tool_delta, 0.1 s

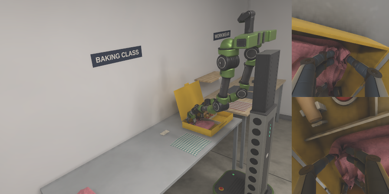R 488 994 1988, -23 97 5, 50 16 -85, 29, tips 0 -24 145, 12 22 146, -12 23 146. L 383 997 1891, -3 98 22, -80 -15 59, 29, tips 0 24 145, 12 -22 146, -12 -22 146. Base. Camera 1040, -3 32 95, 99 10 0

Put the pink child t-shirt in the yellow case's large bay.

R500497500504499499499t500500500i500501500m500500500 L499503500494499500501t500499500i500500500m500500500 B500500500
